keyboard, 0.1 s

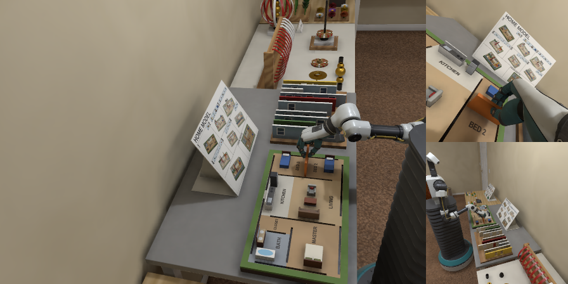R 249 980 1095, -12 99 3, -95 -13 27, 3, tips 15 39 124, 23 57 125, 7 57 125, -10 40 59, -21 40 53. Base. Camera 1078, -7 62 78, 99 12 0

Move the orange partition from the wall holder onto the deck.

> x1 thumb -1 -7 2 index 1 4 1 middle 0 4 1
